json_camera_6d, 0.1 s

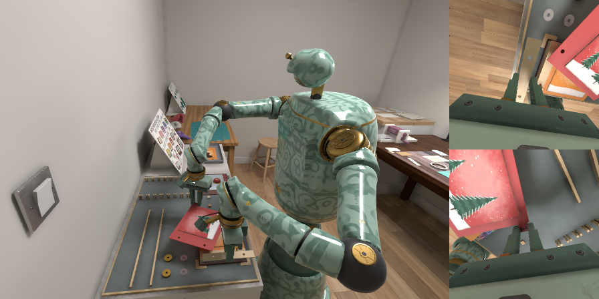R -113 208 895, -5 90 43, -95 -17 25, 18. L 12 302 658, -4 91 42, -13 -42 90, 23. Base. Camera 1462, 5 -91 -42
{"right": {"position": [-0.113, 0.208, 0.895], "rotation": [-0.304, 0.392, -0.868, -0.951, -0.173, 0.255], "gripper": 0.018}, "left": {"position": [0.012, 0.302, 0.658], "rotation": [-0.990, 0.017, -0.137, -0.131, -0.418, 0.899], "gripper": 0.023}, "base": [0.000, 0.000, 0.000]}

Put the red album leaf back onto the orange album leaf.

{"right": {"position": [-0.092, 0.220, 0.877], "rotation": [0.029, 0.423, -0.906, -0.998, -0.035, -0.049], "gripper": 0.000}, "left": {"position": [0.012, 0.302, 0.658], "rotation": [-0.990, 0.017, -0.137, -0.132, -0.418, 0.899], "gripper": 0.000}, "base": [0.000, 0.000, 0.000]}
